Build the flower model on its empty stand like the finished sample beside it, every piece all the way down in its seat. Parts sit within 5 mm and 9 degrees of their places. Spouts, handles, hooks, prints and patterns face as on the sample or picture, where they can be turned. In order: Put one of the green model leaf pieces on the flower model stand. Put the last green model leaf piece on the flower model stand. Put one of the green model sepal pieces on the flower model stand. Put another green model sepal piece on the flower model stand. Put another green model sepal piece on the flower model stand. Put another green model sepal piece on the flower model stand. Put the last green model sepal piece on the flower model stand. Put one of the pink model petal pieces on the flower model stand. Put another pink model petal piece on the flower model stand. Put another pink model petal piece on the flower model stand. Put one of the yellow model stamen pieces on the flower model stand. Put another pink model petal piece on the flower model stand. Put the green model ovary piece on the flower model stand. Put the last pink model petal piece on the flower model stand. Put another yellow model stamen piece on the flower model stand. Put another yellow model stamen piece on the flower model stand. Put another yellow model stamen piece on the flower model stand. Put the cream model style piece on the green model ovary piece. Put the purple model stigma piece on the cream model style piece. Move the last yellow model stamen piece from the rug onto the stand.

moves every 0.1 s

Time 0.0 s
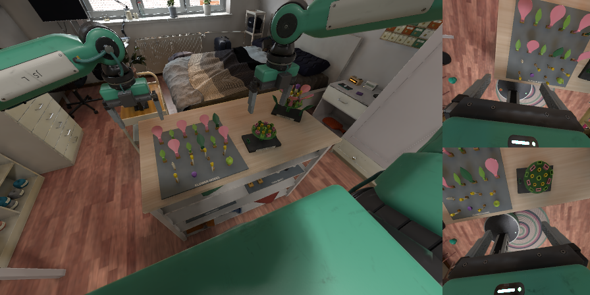C549 R537570354499600500593501536110e617496309 L435577345500600501593499537110e370538280

R500500498 L500501498
L498501496
L495500492
L488500484
L480500474
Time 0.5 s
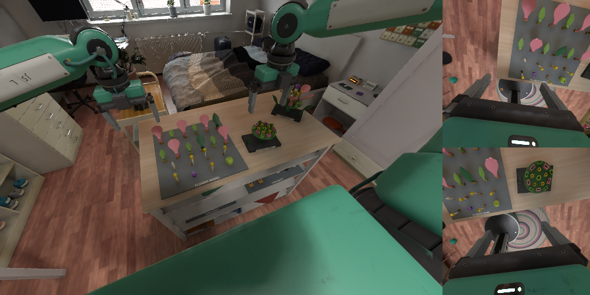C549 R537570354499600500593501536110e617496309 L432577340500600501593499537110e367538277

L473500465
L470500459
L470501459
R499501499 L473501464
L480501473
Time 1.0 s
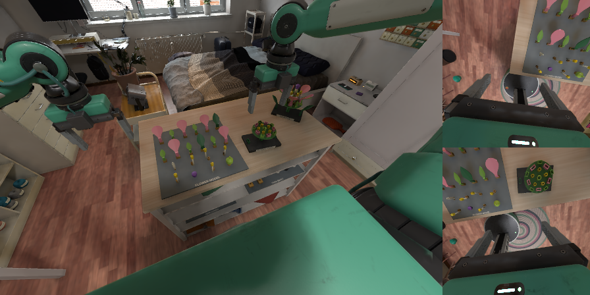C549 R537570354499600500593501536110e617496310 L417577322500600501593499537110e353541259

L487501482e490500481
L494501490e496498491
L498500496e499497497
L500500499
hold
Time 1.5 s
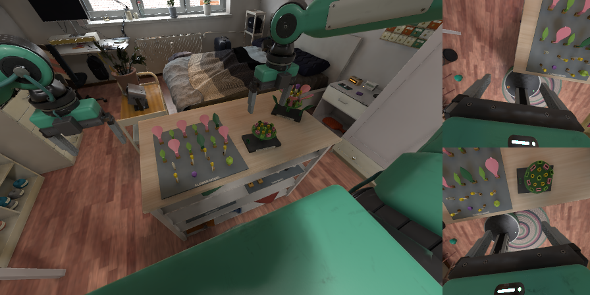C549 R537570354499600500593501536110e617496310 L415577318500600501593499537110e350540253

hold
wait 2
R501501497 L500501498
hold
L500501498
R500500499
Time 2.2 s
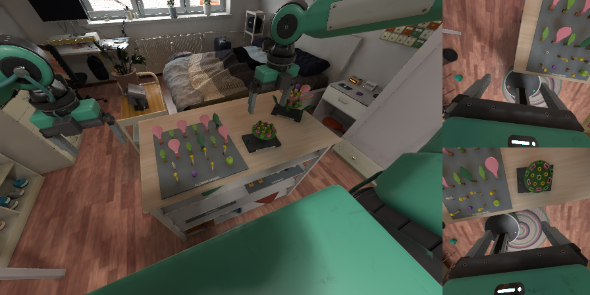C549 R537570354499600500593501536110e617496309 L415577318500600501593499537110e350540253

hold
B500502500
B500510504
B501525509
B501540514
B501550516
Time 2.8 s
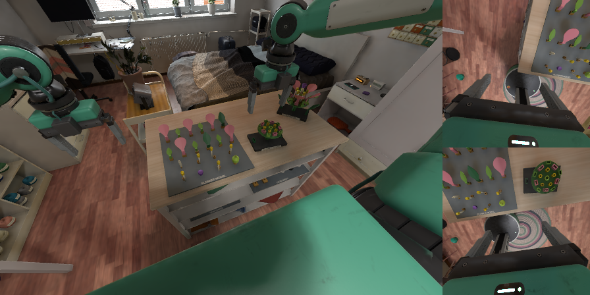C549 R536570353498600500593502536110e614495309 L414577317500600500593500537110e348540251

B501550517
B501544515
B501531511
R518502498 B500514505
hold
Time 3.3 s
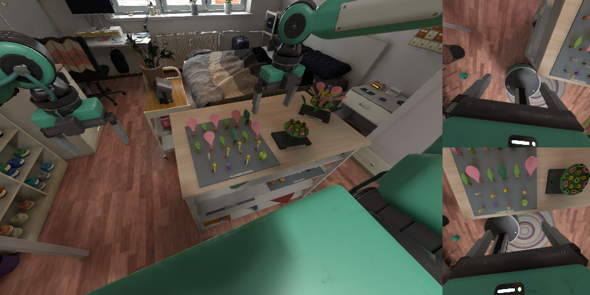C549 R541569352500600500593500536110e627497306 L419577317501600501593499537110e358538254

hold
hold
hold
hold
hold
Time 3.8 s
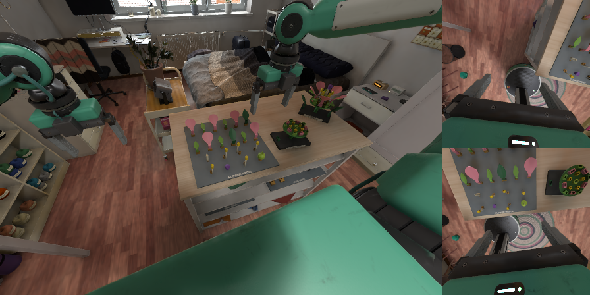C549 R539569352500600500593500537110e623496306 L417577316501600501593499537110e355539252

hold
hold
hold
R500501499 L500501499
R501500499
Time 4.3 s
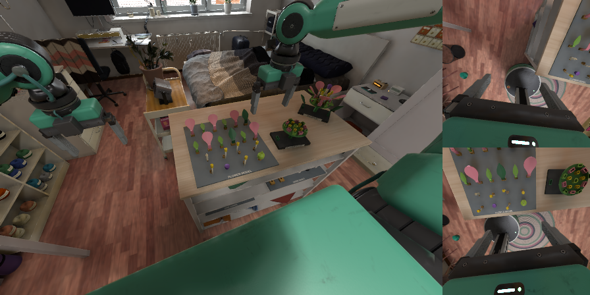C549 R539570352499600500593501536110e622496306 L417577316500600501593499537110e354539252

R505499501501501501500
R509498505501502502500
R513497508502503503500
R516496511502505503500e499498499
R519495513503506504500e501498496
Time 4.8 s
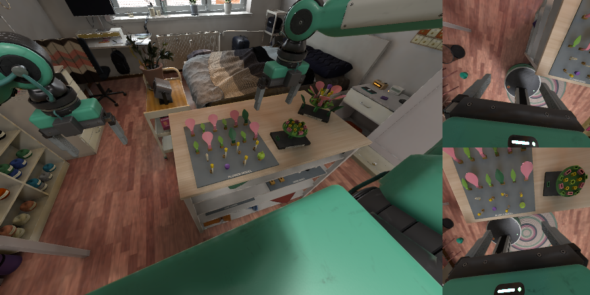C549 R543568356496600502595504532110e626499304 L418577316500600501593499537110e354539252

R522494515504507505500e505502495
R526494517504507506500e509506494
R530494518504508507500e511508493
R532495519504509508500e512511492
R534497520504510509500e513514492
